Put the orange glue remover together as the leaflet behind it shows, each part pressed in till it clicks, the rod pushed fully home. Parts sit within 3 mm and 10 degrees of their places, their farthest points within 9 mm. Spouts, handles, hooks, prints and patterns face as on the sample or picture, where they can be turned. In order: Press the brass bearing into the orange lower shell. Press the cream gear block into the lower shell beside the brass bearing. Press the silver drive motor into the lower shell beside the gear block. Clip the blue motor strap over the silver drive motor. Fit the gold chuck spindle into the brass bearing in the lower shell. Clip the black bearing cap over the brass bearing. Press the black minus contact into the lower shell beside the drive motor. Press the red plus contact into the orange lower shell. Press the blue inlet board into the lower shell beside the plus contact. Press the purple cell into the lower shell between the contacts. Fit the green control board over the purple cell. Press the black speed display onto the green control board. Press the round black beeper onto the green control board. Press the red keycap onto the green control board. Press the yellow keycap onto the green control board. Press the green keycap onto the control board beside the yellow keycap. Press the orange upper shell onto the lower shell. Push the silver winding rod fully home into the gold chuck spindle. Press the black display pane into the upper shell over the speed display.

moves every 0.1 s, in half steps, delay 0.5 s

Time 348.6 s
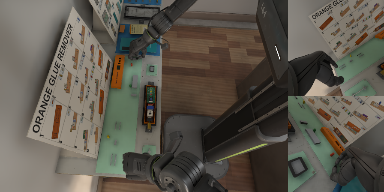C563 R498670382493600497404493473002t514529590i515550592m506536563r492534556l482533550e578592426 L499640269501598521600500493017t513482605i513440606m506464563r492467556l482467550e575586204

Ri500498499m500500497r500500498l500500498
Rr500500498l500500498
Ri500497499m500500498r500500498
Rm500501498l500501499
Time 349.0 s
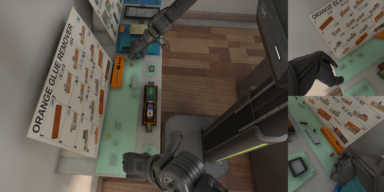C563 R498670382493600497404493473000t515530590i516548591m506536561r492534554l482533549e578592426 L499640269501598521600500493017t513482605i513440606m506464563r492467556l482467550e575586204

Rt501502499r499501499l500501499
Rt501503499
Rr500501499l500501499
hold
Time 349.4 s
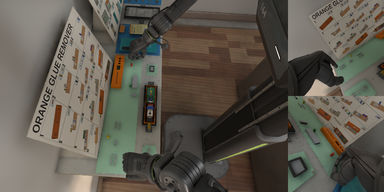C563 R498670382493600497404493473000t514530590i516548591m506536558r492534552l482533547e578592426 L499639269501598521600500493017t513482605i513440606m506464563r492467556l482467550e575586204

R502490499
R502480499
R502464495501502502500
R505454485
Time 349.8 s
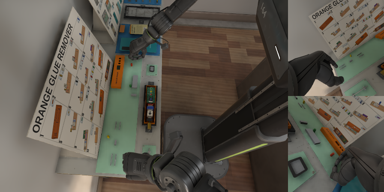C563 R498670382493600497404493473000t515530590i515547591m506537556r491534550l482534546e578592426 L499639269501598521600500493017t513482605i513440606m506464563r492467556l482467550e575586204

R512454462500508500500
R519462434500514500500e513524476
R526474404500520500500e518552449
R531486381500526500500e522572423
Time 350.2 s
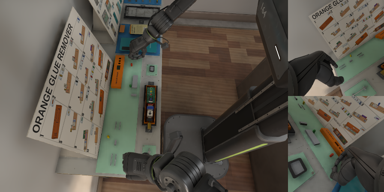C563 R498668382493600497404493473000t515530590i515548591m506537556r492535550l482534545e578592427 L499640269501598521600500493017t513482605i513440606m506464563r492467556l482467550e575586204

R534492367500530500500e524582398
R537496362500530500500e523584384
R537496362501530502500e522576374
R536498367501530502500
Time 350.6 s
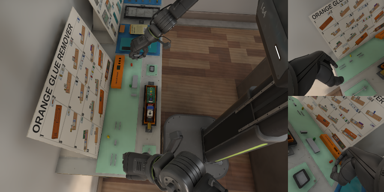C563 R500662374493600498403493478000t515530590i515548591m506537556r492535550l482534545e581594425 L499639269501598521600500493017t513482605i513440606m506464563r492467556l482467550e575586204

R532500385500526500500
R525502409500520500500
R517504441500512500500
R512504466
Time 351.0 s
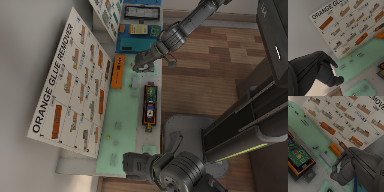C563 R505661353493600499400493494000t515530590i515548591m506537556r492535550l482534545e584607409 L499640269501598521600500493017t513482605i513440606m506464563r492467556l482467550e575587204

R505502485
hold
hold
hold
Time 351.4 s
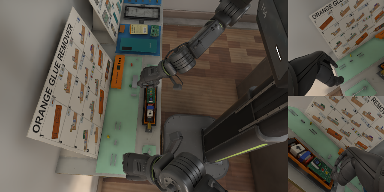C563 R509661338493600500400493505000t515530590i515548591m506537556r492535550l482534545e586613395 L499640269501598521600500493017t513482605i513440606m506464563r492467556l482467550e575586204

hold
hold
hold
hold
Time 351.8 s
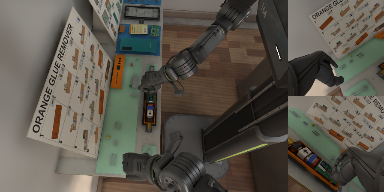C563 R510662335493600501401493507000t515530590i515548591m506537556r492535550l482534545e587614391 L499640269501598521600500493017t513482605i513440606m506464563r492467556l482467550e575586204

R503502503500502500500
R503508503
R504514505
R504516505
R503514503
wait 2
R503502501
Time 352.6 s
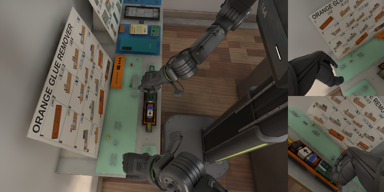C563 R510662335493600501401493507000t515530590i515548591m506537556r492535550l482534545e587614390 L499640269501598521600500493017t513482605i513440606m506464563r492467556l482467550e575586204

hold
hold
Rt500502499i501496498
hold
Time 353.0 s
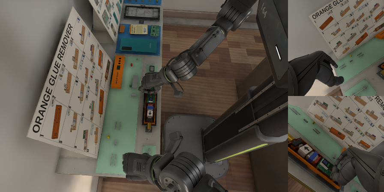C563 R510665336493600501401493508000t515530590i515548591m506537556r492535550l482534545e587614390 L499640269501598521600500493017t513482605i513440606m506464563r492467556l482467550e575586204

hold
Rt500501500i500498499
Rt500501500i499500500
Rt500499500i500501500
Rt500498500i500502500
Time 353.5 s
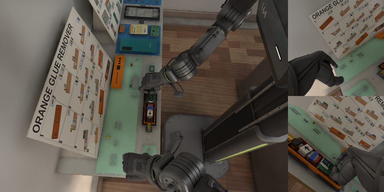C563 R510665336493600501401493508000t515530590i515547591m506537556r492535550l482534545e587614390 L499640269501598521600500493017t513482605i513440606m506464563r492467556l482467550e575586204

Rt500497500i500503500
Rt500498500
Rt500499500m500500502r500500502l500500501
Ri500501500m500499504r500500503
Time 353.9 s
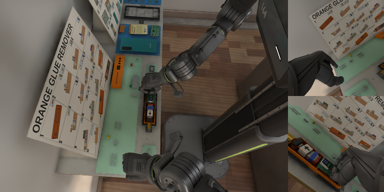C563 R510665336493600501401493508000t515530590i515547591m506537556r492535550l482534545e587614390 L499640269501598521600500493017t513482605i513440606m506464563r492467556l482467550e575586204

R503498501m500500505
R503496501m500500504l500500501
R501492502499500496500r500500502l501498503
R499490504499500492500
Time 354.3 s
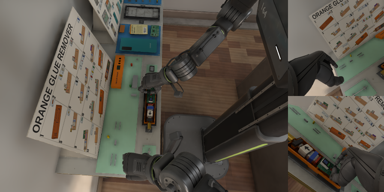C563 R510665336493600501401493508004t515527590i515551591m506537556r492535550l482534545e587614390 L499640269501598521600500493017t513482605i513440606m506464563r492467556l482467550e575586204

R499488504499500490500m500500501
R499492504498500488500r500499501l500500501
Rl500500501
R501498504500500494500r500499501
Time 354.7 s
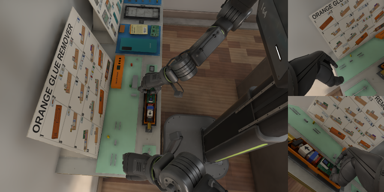C563 R510665336493600500401493508005t515527590i515551591m506537561r492535553l482534547e587614390 L499640269501598521600500493017t513482605i513440606m506464563r492467556l482467550e575586204

hold
R503498501
hold
hold
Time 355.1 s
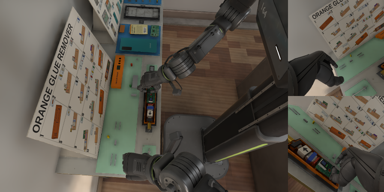C563 R510663336498600500400498508005t515527590i515551591m506537562r492534555l483533549e586614390 L499640269501598521600500493017t513482605i513440606m506464563r492467556l482467550e575586204

Rt500502500i500498500
Rt500505500i500495500
hold
Ri500495500
Rt500503500i501495500
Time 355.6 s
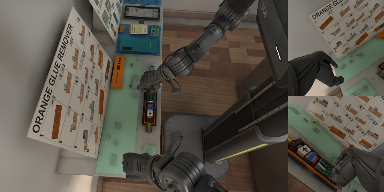C563 R510663336500600500400500508005t515527590i515551591m506537562r492533555l482532550e585614390 L499640269501598521600500493017t513482605i513440606m506464563r492467556l482467550e575586204

Rt500503500
Rt500503500
R503500501t500504500
R503502501t500501499i500498499
R503504501t500502498i500496498m500500499r500501499l500501499
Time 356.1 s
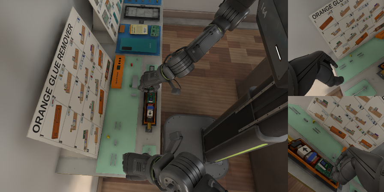C563 R510663336500600500400500508000t515531590i516547592m506537562r492533555l482532550e585614390 L499640269501598521600500493017t513482605i513440606m506464563r492467556l482467550e575586204

R503508501m500500497r500500498l500500498
R503510501r500500497l500500498
R503510503m500500497l500500498
R503510503t501504499i501496498
R503512503t501506498i501494497m500500497r499501498l500501499
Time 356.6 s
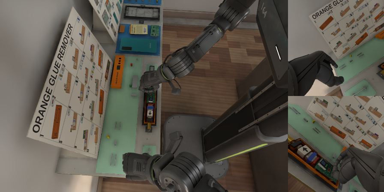C563 R510663336500600500400500508000t515534591i516544592m506537562r492533555l482532550e585614390 L499640269501598521600500493017t513482605i513440606m506464563r492467556l482467550e575586204

Rt501507497i501493496r500500498l500501498
Ri501494497m500500497r500500498
Rr500500498l500501498
Rm500500498r500500498l500501498
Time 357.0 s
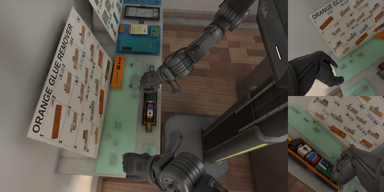C563 R510664336500600500400500508000t514533590i516542591m506537559r492534553l482533547e585614390 L499640269501598521600500493017t513482605i513440606m506464563r492467556l482467550e575586204

Rm500500498r500501498
Rm500501498
Rl500500499
Rr499501499
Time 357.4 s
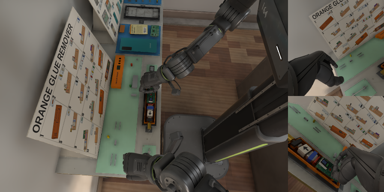C563 R510665336500600500400500508000t514534589i517542590m506537556r492534551l482534545e585614390 L500639269501598521600500493017t513482605i513440606m506464563r492467556l482467550e575586204

R501504504
R501498504
R501488504r500501499
R501476504e494498508
R503466501
R503468501
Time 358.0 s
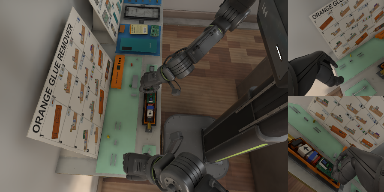C563 R510665336500600500400500508000t514534589i517542590m506538553r492535548l482535543e585614390 L500639269501598521600500493017t513482605i513440606m506464563r492467556l482467550e575586204

R503478501
hold
R503494501
hold
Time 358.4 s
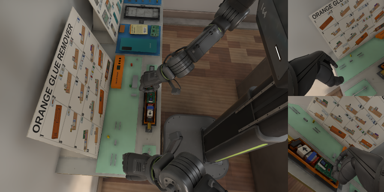C563 R510662336500600500400500508000t514534590i517542591m506538553r491536547l482535543e585614391 L499640269501598521600500493017t513482605i513440606m506464563r492467556l482467550e575586204

hold
Rt501502499i500499499m500500499l500501500
Rt501501499m500500501r500499501l501500501
Rm500499502l500500501
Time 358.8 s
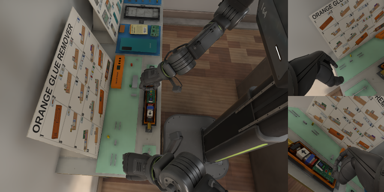C563 R510659336500600500400500508000t514534590i517542591m506538553r491536547l482535543e585614391 L499640269501598521600500493017t513482605i513440606m506464563r492467556l482467550e575586204

Rt500498502i499504505m499498506
Rt500487511i498519513m499500521r500500501l500500501
Rt498470515i500534515m498515541r500500503l501499502
Rt497462511i503541507m500541544r500499503
Rt499471503i505528499m501553529r500499505l501498505
Rt500483498m501533511r500499504l500499503
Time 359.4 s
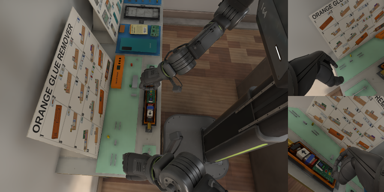C563 R510659336500600500400500508000t515533590i517543591m506537554r491535548l482535543e585614391 L499640269501598521600500493017t513482605i513440606m506464563r492467556l482467550e575586204

Rm501517500r500499504
Rm500507499r500500502l500500502
hold
Rt500502501i500499500m500496500
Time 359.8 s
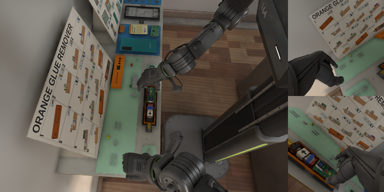C563 R510659336500600500400500508069t512496605i518586605m504571605r492534551l482533546e585614391 L499640269501598521600500493017t513482605i513440606m506464563r492467556l482467550e575586204

R501500502t500508501i500493500m500489500
R500500506500502500500t500511501i501491500m500487500
R495500517500508500500t500511501m500488500
R492500530500516500500i500492499m500488500
